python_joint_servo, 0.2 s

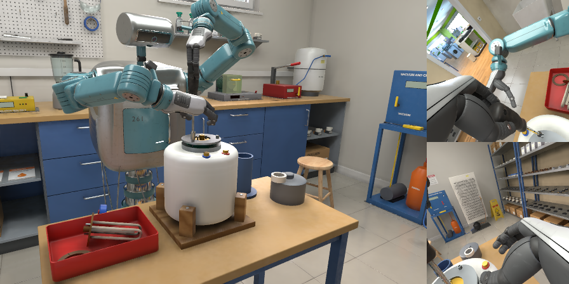R joints 99 16 -71 44 133 -75 -1, 596 -6 1090, -58 58 -57, 71 70 0, 45, tips 15 17 124, 21 77 126, 4 77 125. L joints 138 24 -91 88 106 -74 31, 507 25 1207, -1 1 -100, -80 60 1, 23, tips 21 -26 124, 19 -67 125, 4 -60 125. Torso joints 245. Base. Camera 1330 -410 1243, -82 51 -26, 52 85 3
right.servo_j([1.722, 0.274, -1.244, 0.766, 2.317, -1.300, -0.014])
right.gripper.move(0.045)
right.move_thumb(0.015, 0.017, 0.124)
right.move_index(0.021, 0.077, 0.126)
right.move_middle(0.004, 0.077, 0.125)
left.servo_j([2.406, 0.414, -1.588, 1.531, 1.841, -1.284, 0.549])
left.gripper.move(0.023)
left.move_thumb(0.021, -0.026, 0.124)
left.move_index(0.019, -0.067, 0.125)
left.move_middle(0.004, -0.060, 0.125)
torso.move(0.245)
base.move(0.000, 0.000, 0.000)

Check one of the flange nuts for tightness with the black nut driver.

right.gripper.move(0.046)
left.servo_j([2.405, 0.414, -1.588, 1.533, 1.840, -1.283, 0.551])
left.gripper.move(0.008)
left.move_thumb(0.020, -0.071, 0.101)
left.move_index(0.020, -0.035, 0.110)
left.move_middle(0.004, -0.049, 0.119)
